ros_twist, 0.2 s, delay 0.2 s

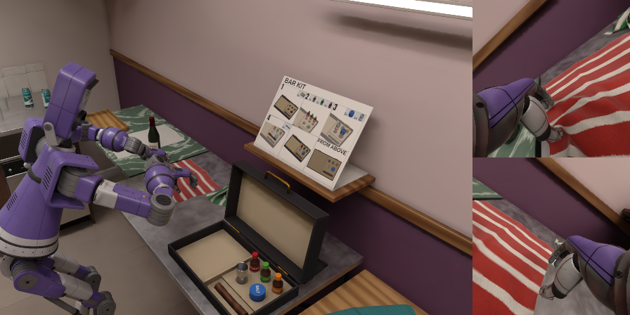R 551 -97 65, 19 0 -98, 98 -5 19, 51, tips 15 14 124, 21 79 125, 4 80 125, -13 80 122. L 571 183 30, 18 4 -98, -98 -7 -18, 50, tips 15 -14 124, 21 -79 125, 4 -80 125, -12 -80 122. Base. Camera -170 -1491 1077, 51 71 -48, 81 -59 0

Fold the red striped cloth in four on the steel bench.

right_twist: {linear: {x: 0.058, y: 0.025, z: -0.001}, angular: {x: -0.01, y: 0.31, z: -0.03}}
right_gripper: {position: 0.051}
right_thumb: {thumb_x: 0.000, thumb_y: 0.000, thumb_z: 0.000}
right_index: {index_x: 0.000, index_y: 0.000, index_z: 0.000}
right_middle: {middle_x: 0.000, middle_y: 0.000, middle_z: 0.000}
right_ring: {ring_x: 0.000, ring_y: 0.000, ring_z: 0.000}
left_twist: {linear: {x: 0.063, y: 0.044, z: 0.053}, angular: {x: -0.06, y: 0.27, z: -0.21}}
left_gripper: {position: 0.051}
left_thumb: {thumb_x: 0.000, thumb_y: 0.000, thumb_z: 0.000}
left_index: {index_x: 0.000, index_y: 0.000, index_z: 0.000}
left_middle: {middle_x: 0.000, middle_y: 0.000, middle_z: 0.000}
left_ring: {ring_x: 0.000, ring_y: 0.000, ring_z: 0.000}
cmd_vel: {linear: {x: 0.000, y: 0.000}, angular: {z: 0.00}}
